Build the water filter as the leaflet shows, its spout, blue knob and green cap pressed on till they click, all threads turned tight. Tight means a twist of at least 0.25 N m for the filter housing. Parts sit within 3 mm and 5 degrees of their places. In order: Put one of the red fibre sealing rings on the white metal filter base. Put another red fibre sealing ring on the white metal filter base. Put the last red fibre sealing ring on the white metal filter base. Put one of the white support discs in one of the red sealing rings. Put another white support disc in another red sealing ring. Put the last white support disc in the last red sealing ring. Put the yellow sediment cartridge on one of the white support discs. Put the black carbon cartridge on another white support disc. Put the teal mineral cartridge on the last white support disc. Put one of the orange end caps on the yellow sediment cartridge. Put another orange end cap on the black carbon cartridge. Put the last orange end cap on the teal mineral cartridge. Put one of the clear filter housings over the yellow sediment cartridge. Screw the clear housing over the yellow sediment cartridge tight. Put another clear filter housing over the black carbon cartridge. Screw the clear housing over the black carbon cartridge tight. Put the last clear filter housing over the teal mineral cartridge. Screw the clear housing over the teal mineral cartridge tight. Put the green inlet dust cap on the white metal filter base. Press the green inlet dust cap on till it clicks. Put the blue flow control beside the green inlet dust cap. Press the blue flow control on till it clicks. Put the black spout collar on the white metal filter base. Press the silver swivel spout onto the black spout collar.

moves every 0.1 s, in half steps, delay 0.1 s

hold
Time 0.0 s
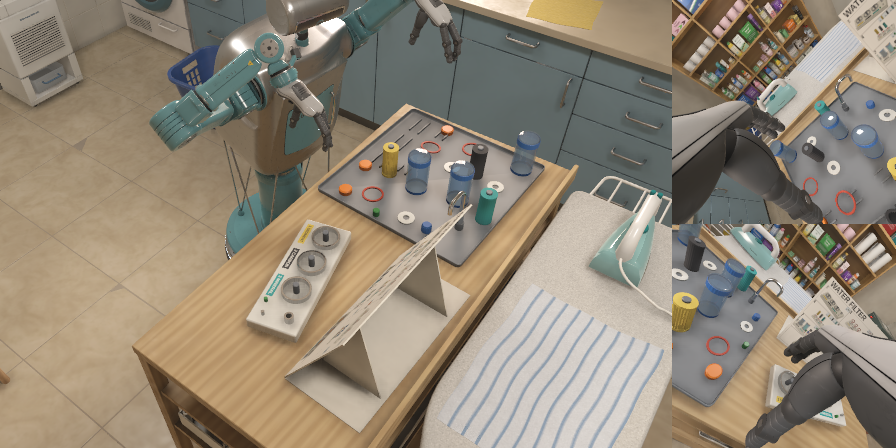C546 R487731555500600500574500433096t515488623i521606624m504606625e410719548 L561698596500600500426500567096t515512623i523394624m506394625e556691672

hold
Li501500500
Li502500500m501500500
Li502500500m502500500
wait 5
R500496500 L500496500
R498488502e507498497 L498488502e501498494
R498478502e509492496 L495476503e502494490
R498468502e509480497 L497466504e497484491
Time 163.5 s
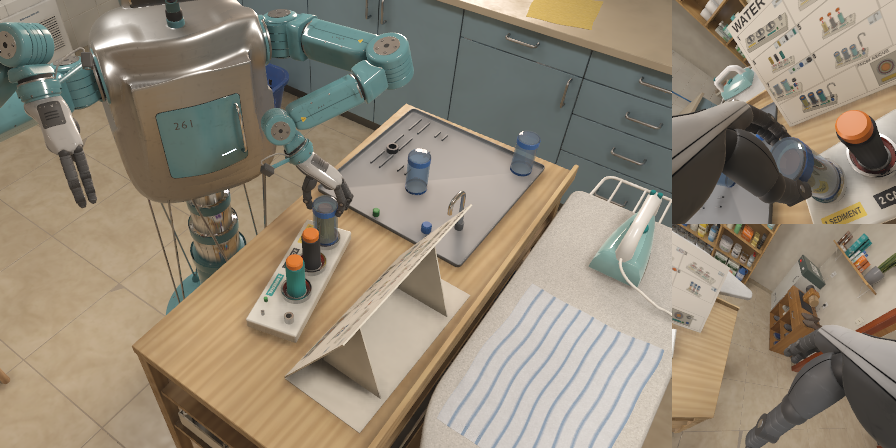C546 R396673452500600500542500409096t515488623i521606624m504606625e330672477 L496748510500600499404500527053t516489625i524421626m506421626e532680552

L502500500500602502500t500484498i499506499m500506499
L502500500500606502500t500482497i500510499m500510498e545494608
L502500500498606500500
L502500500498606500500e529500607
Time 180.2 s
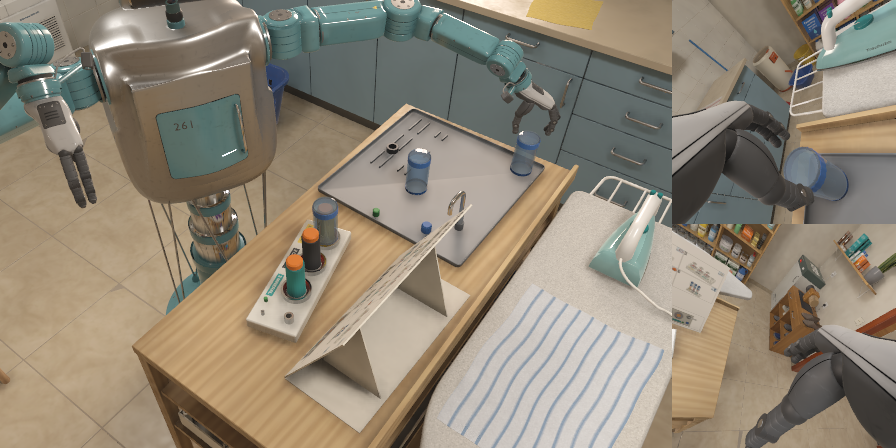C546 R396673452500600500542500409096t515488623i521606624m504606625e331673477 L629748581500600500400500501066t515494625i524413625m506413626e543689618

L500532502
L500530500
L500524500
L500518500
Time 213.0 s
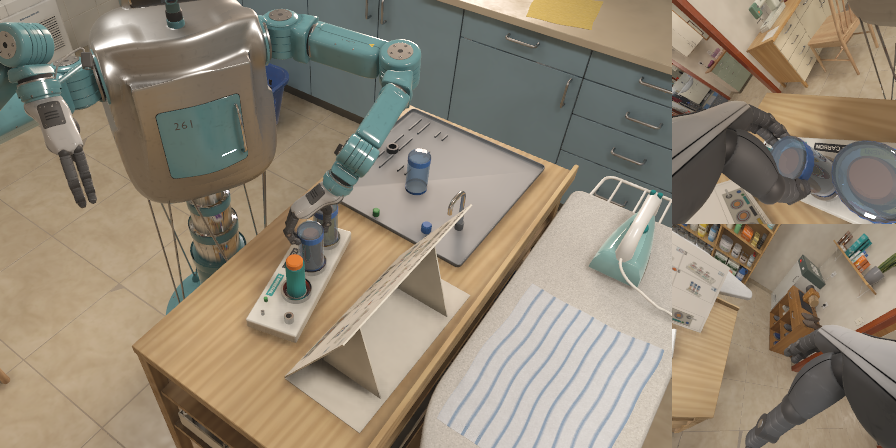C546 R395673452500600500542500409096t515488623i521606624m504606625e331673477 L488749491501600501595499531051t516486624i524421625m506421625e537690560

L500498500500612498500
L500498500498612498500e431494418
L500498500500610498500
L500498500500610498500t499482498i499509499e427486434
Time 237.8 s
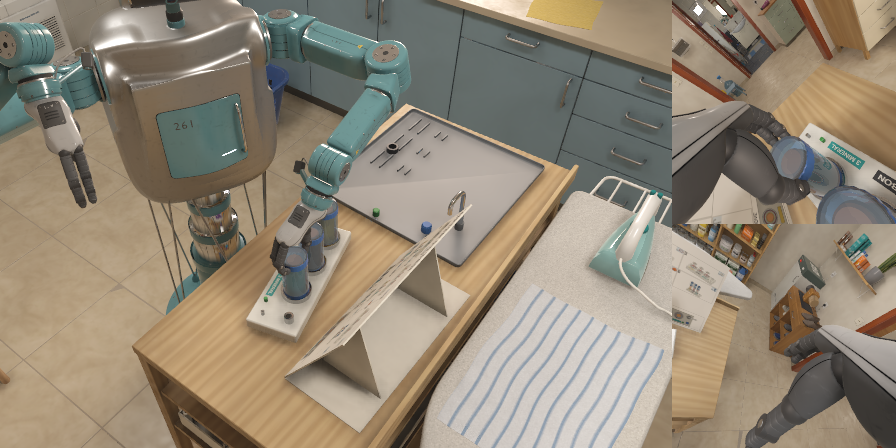C546 R396673452500600500542500409096t515488623i521606624m504606625e331673477 L480748471500600500568500574051t515486624i524420625m506421625e531683550

L500498500500596500500
L500498500500604500500
L498498500500606500500
L500498500500600500500
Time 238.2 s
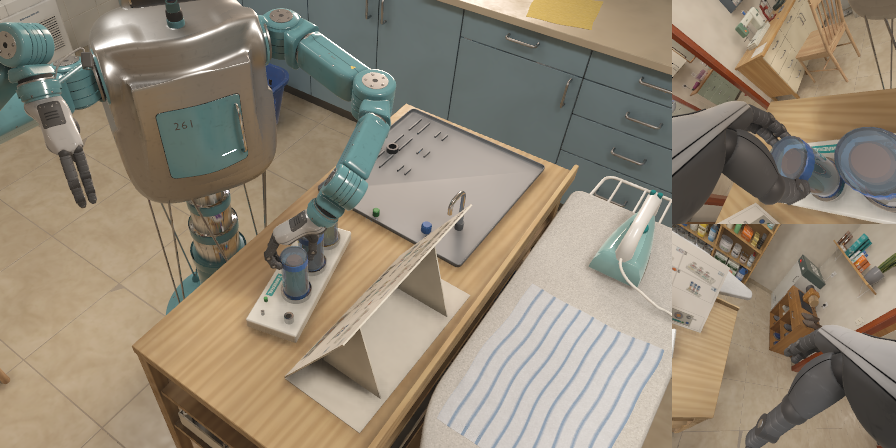C546 R396673452500600500542500409096t515488623i521606624m504606625e331673477 L480748471500600501599500513051t516486624i524420625m506421625e523695541

L500498500498594498500
L500498500498566498500e410482447
L500498502500530498500
L500496500500508498500
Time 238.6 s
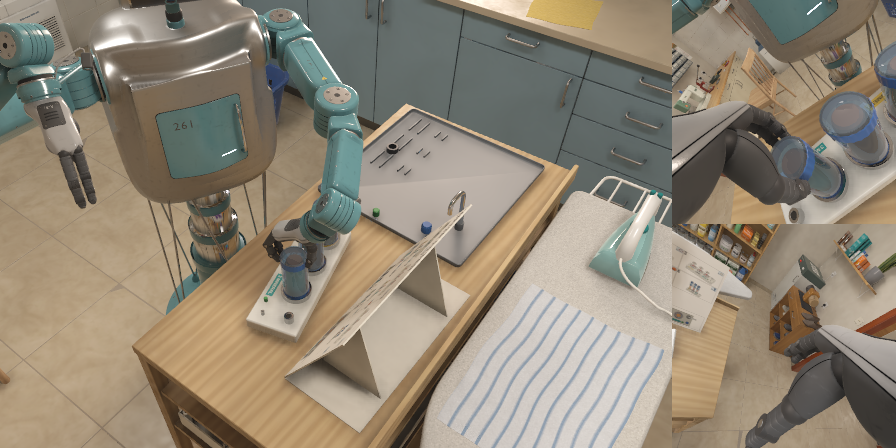C546 R395673452500600500542500409096t515488623i521606624m504606625e331673477 L480748471499600501591501459051t516486624i524420625m506421625e502695527

hold
hold
L500496500498496498500t500488499i499505500m500506499
L500494500500492498500t500497500i500501500m500501500
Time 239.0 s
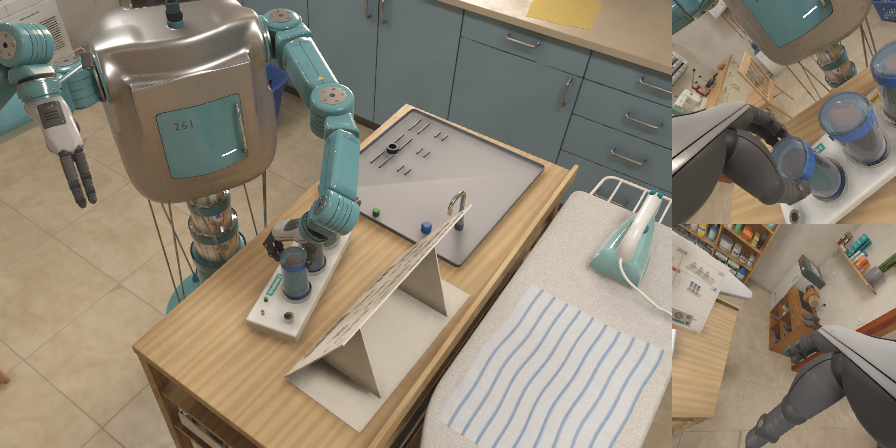C546 R396673452500600500542500409096t515488623i521606624m504606625e331673477 L480748471500600501590501457051t516487624i524420625m506421625e500694526

L500494500500490500500t500501500i500499500m500499500
L500496500500482500500t500501500i500499500m500499500
L502498500500450500500t500501500i500498500m500498500
L502502500500416500500t500502500i500497500m500497500
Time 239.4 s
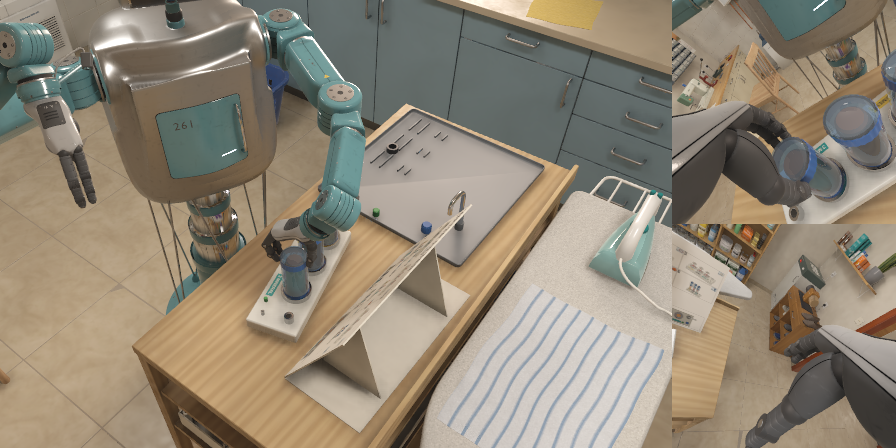C546 R395673452500600500542500409096t515488623i521606624m504606625e331673477 L479747471500600501595500469055t515489624i525419625m506420625e504694528

L504502503500396500500t501504500i500495500m500494500e609494581
L502500502500394500500
L500500502500400502500t500502500i499498500
L498500500498408502500e547456553
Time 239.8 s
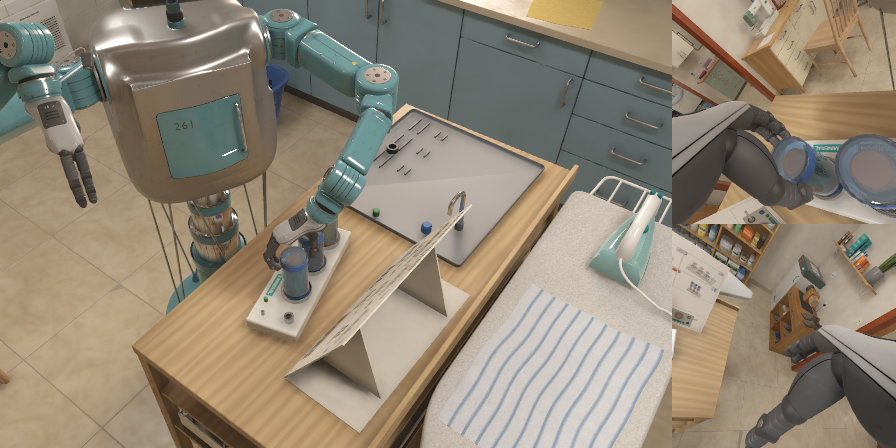C546 R396673452500600500542500409096t515488623i521606624m504606625e331673477 L480747471501600501592499539063t516493624i525414625m506414625e524693542

L500500500498416502500
L500500502500424502500e511436518
L500500502500430502500
L498500500502430502500e498474502
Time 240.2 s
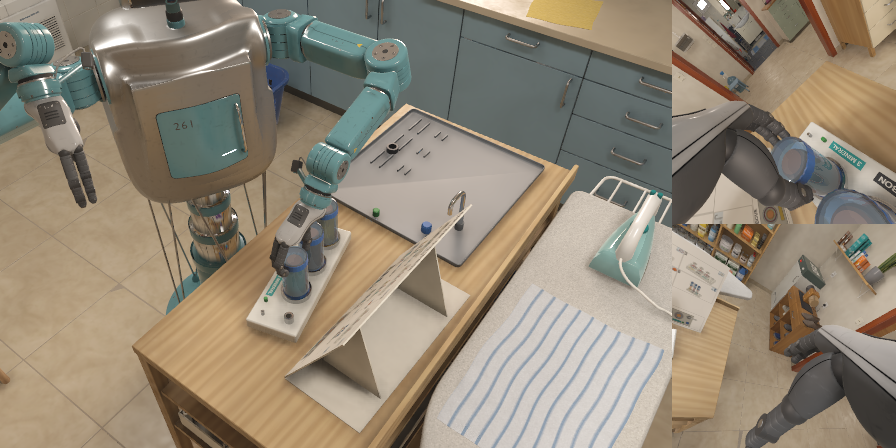C546 R396673452500600500542500409096t515488623i521606624m504606625e331673477 L480747471500600500555500584064t515493624i524414625m506414625e531682550

L498500500502424500500
L500500498500418500500
L500500498498408500500
L500500498498398500500
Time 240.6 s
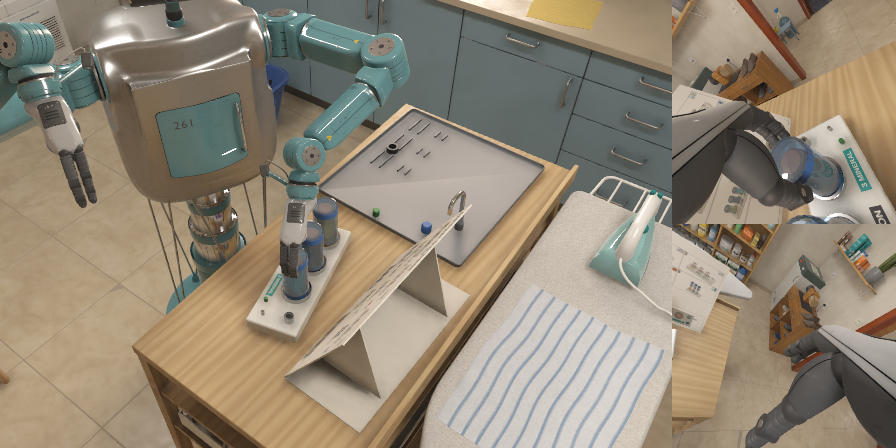C546 R396673452500600500542500409096t515488623i521606624m504606625e331673477 L480747471500600501503499600064t515493624i524414625m506414625e529678548

L500498498498394500500
L500498498500394500500e438508440
L500500500500394500500
L500500500500392498500e421514441
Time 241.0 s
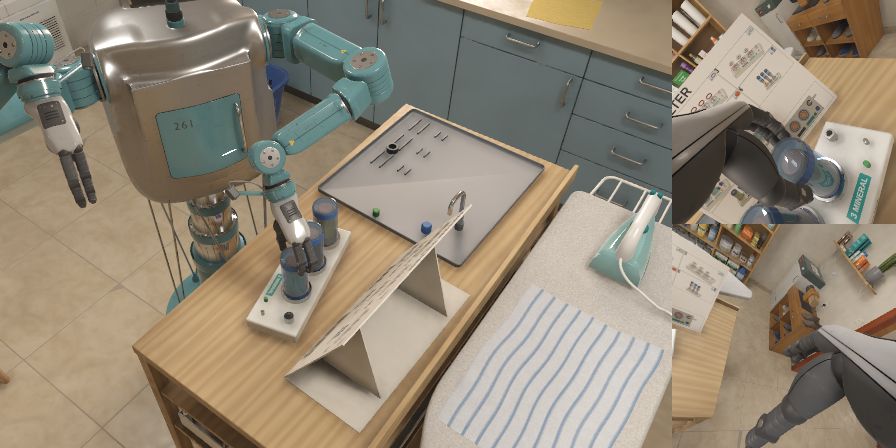C546 R395673452500600500542500409096t515488623i521606624m504606625e331673477 L480747471499600499433500575064t515493624i524414625m506414625e520680538

L500502500500392500500
L498502500502394500500e421522455
L498502502502394500500e420516461
L498500500500394498500
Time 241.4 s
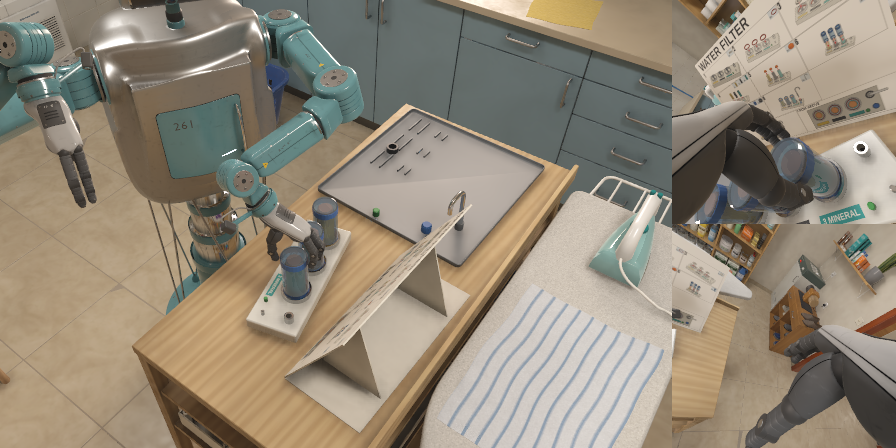C546 R395673452500600500542500409096t515488623i521606624m504606625e331673477 L480747471499600499400499507064t515493624i524414625m506414625e504685527

L500500500500396498500
L500502502500400500500e423516478
L500500502500434500500
L500496498498474500500
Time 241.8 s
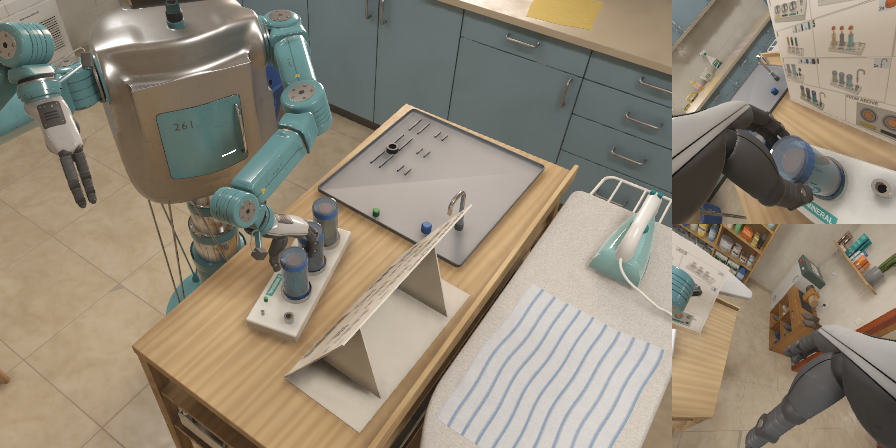C546 R396673452500600500542500409096t515488623i521606624m504606625e331673477 L480747471500600500421500439064t515493624i524414625m506414625e487689521

hold
L502500498500500500500
hold
hold
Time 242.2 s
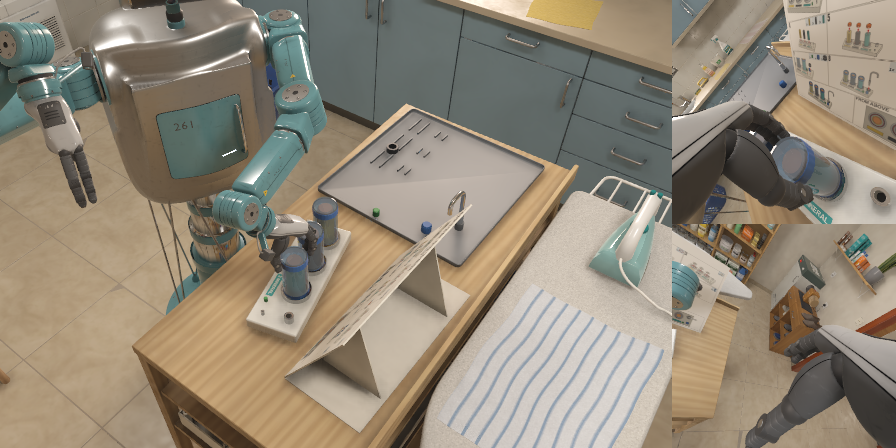C546 R396673452500600500542500409096t515488623i521606624m504606625e331673477 L480747471500600500424500435064t515493624i524414625m506414625e484689521

hold
L502504500500504500500t500494500i500505500m500505500
L502506500500508500500t500488500i500511500m500511500
L500504500500510500500t500496500i500502500m500501500
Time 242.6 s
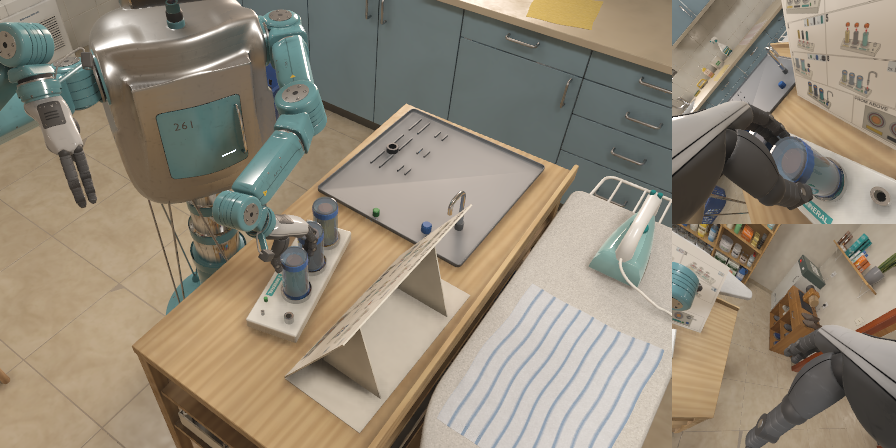C546 R396673452500600500542500409096t515488623i521606624m504606625e331673477 L480748471500600500423500436058t515490624i524417625m506416625e485689521

L500500500500518500500t500492500i500503500m500503499
L500500500500550500500t500486498i499505499m500505498
L500500500500584500500t500483498i499509499m500508498
L502500500500602500500
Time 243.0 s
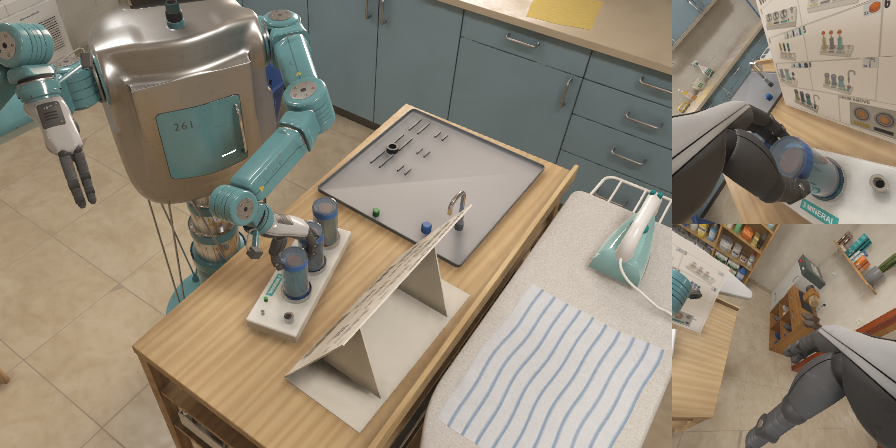C546 R395673452500600500542500409096t515488623i521606624m504606625e331673477 L480748471500600500409500458051t516486624i523419625m506419625e489688522

L502498500500606500500t500483497i500510499m500509498
L502498500500606500500m500509499
L502500500500606500500
L500498500500604500500
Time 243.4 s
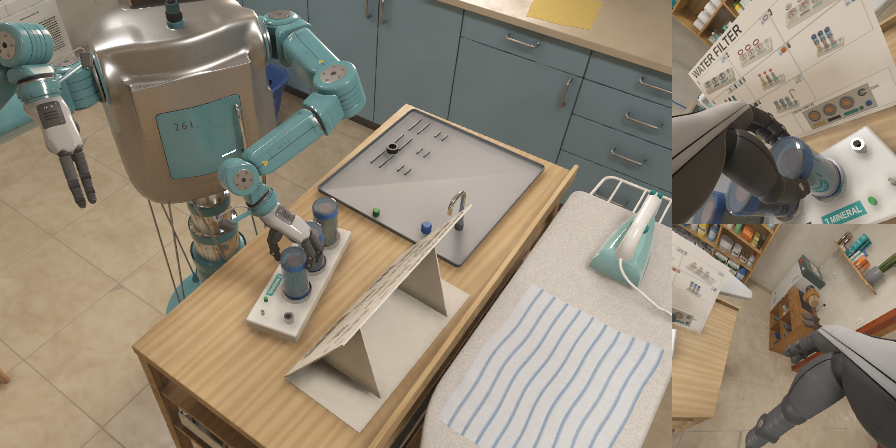C546 R395673452500600500542500409096t515488623i521606624m504606625e331673477 L480748471500600499406500533051t515486624i524421625m506420625e504682528

L500498500500604500500e576484554
L500498500500606502500
L500498500500606502500e566490561
L500498500500606500500
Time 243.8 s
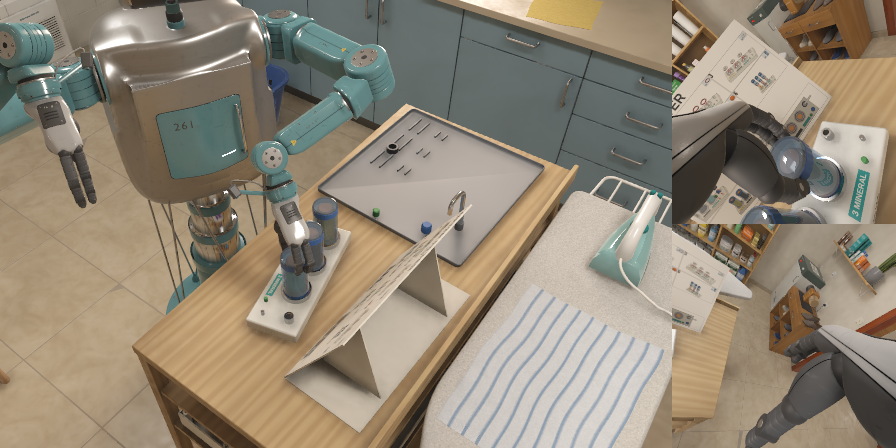C546 R396673452500600500542500409096t515488623i521606624m504606625e331673477 L480748471500600500455500589051t516486624i524421625m506420625e520679539

L500498500500604500500
L500498500502590502500
L500498498502578502500e515496519
L500498498500572502500
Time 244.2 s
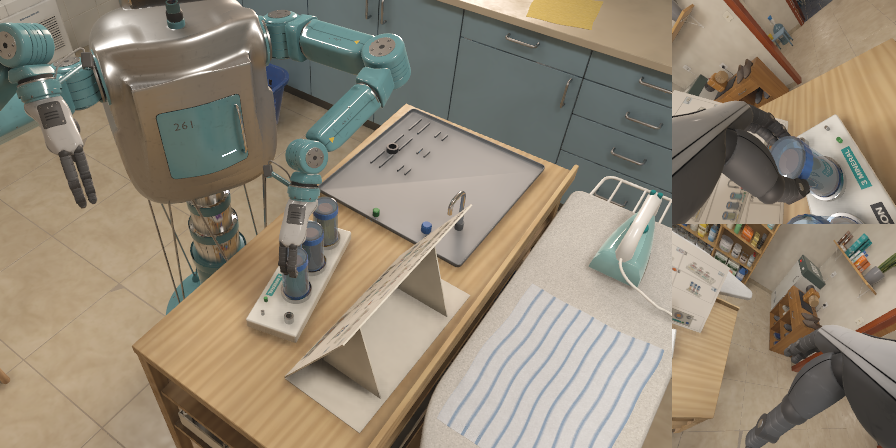C546 R396673452500600500542500409096t515488623i521606624m504606625e331673477 L480748471500600501523499597051t515486624i524420625m506419625e529678549

L500498498500568500500
L500498498500568500500e501550494
L500498498500570500500e497570493
L500498498500582500500
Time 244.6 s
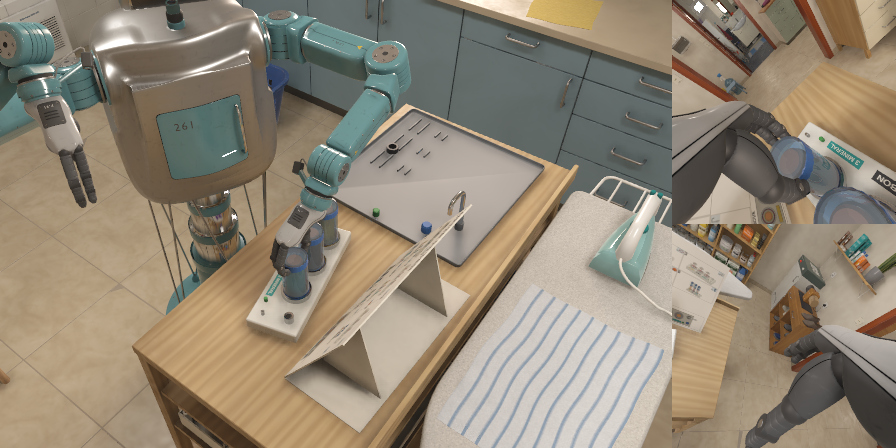C546 R396673452500600500542500409096t515488623i521606624m504606625e331673477 L480748471500600501567500575051t516486624i524421625m506420625e531683549

L500498498500594500500
L500498498500602500500
L498498500500606500500
L498498500500602500500
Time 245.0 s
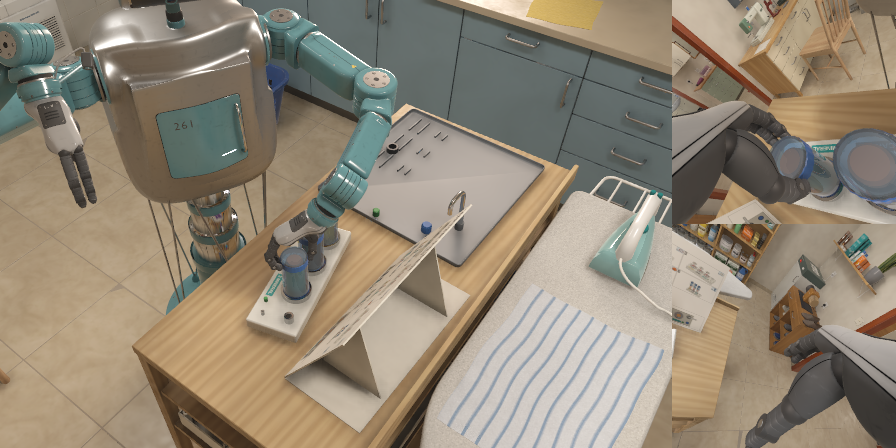C546 R396673452500600500542500409096t515488623i521606624m504606625e331673477 L480748471500600500599500517051t516486624i524420625m506420625e523695542

L498498500500594498500
L498496500500574498500
L498496500500540498500
hold
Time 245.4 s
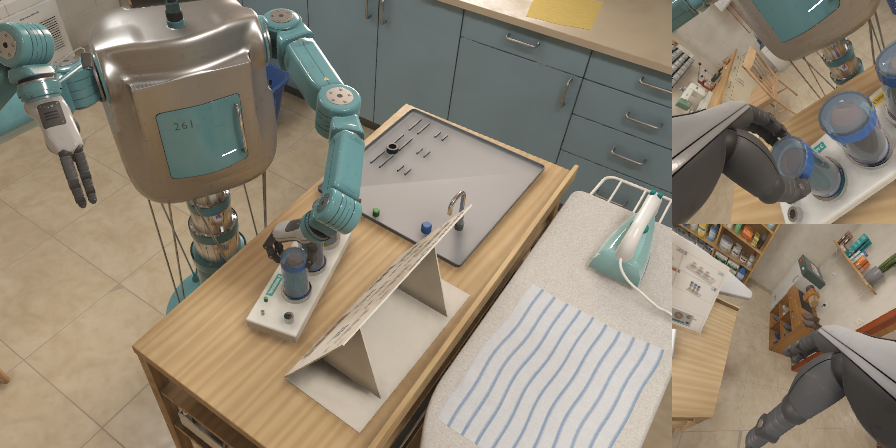C546 R396673452500600500542500409096t515488623i521606624m504606625e331673477 L480748471499600500591501459051t517486624i525421625m506420625e503695527

hold
hold
L498496500502498498500t499486498i498507499m501506498e502490502
L500494500500494498500t499495500i499503500m500502500e511490504
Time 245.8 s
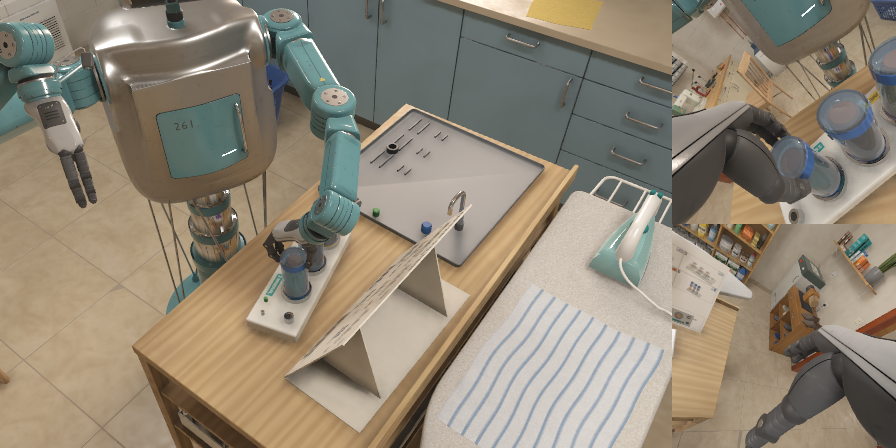C546 R396673452500600500542500409096t515488623i521606624m504606625e331673477 L480748471500600500590500457051t517486624i524421625m506420625e501695526

L500494500500490500500t500501500i500499500m500499500e517494507
L500494500500482500500i500499500
L500498500500452498500t500501500i500498500m500498500
L502500500500418498500t500501500i500498500m500497500
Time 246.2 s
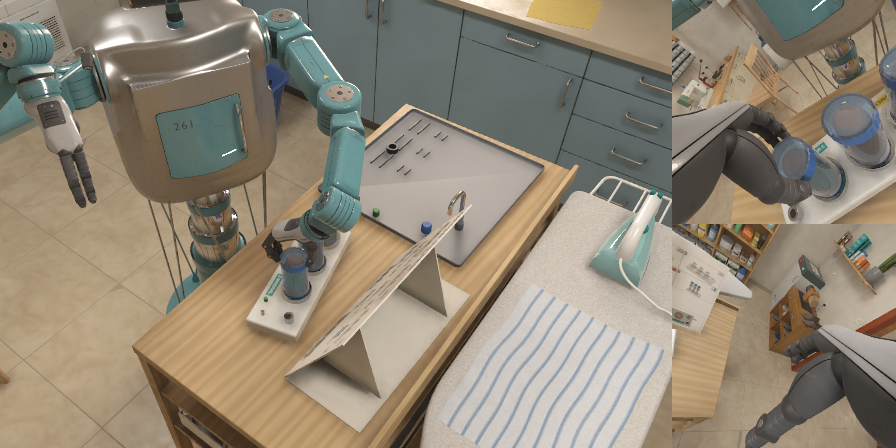C546 R395673452500600500542500409096t515488623i521606624m504606625e331673477 L480747471500600500595500468055t516488624i524419625m506419625e504694528

L502500502500400500500t501505500i500495500m500495500e606496578
L502500502500396502500t500505500
L500500502500400502500t499503500
L498502500500406502500e549456554
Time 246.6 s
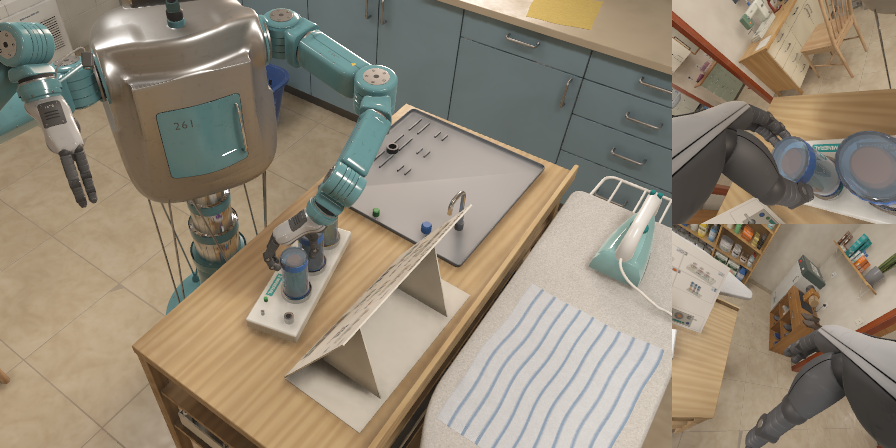C546 R396673452500600500542500409096t515488623i521606624m504606625e331673477 L480748471501600501593499537063t516493624i524414625m506414625e524693541

L500500500498414502500
L500500502500424502500
L500500502500430502500
L498500502500430502500e500474502
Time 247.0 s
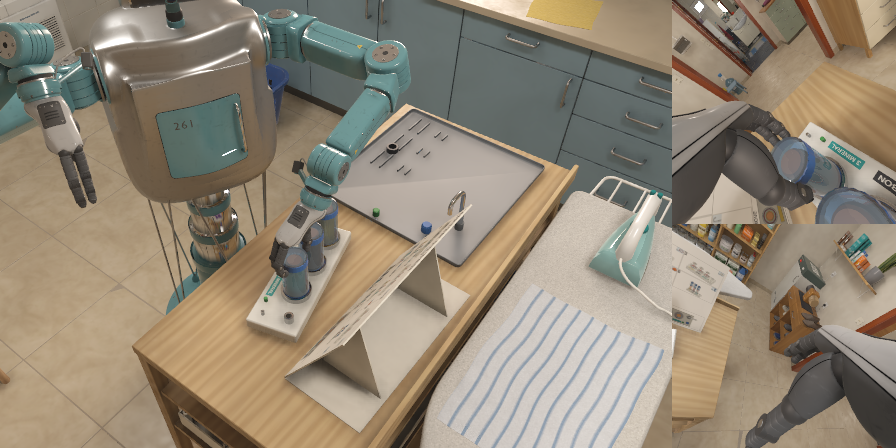C546 R396673452500600500542500409096t515488623i521606624m504606625e331673477 L480748471500600501557500582064t515493624i524414625m506414625e531683549

L498500500500426500500e500512498
L500500498500422500500
L503498496500412500500
L500500498498402500500
